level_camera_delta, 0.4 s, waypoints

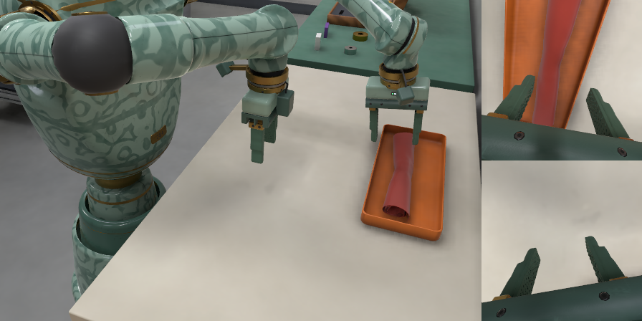R 42 461 683, 0 100 0, 37 1 93, 60. L 312 497 772, 14 99 -4, -92 14 36, 68. Base. Camera 591, 0 59 81, 100 0 0

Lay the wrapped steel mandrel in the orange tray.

R500500501 L459455537500500501499 B500500500
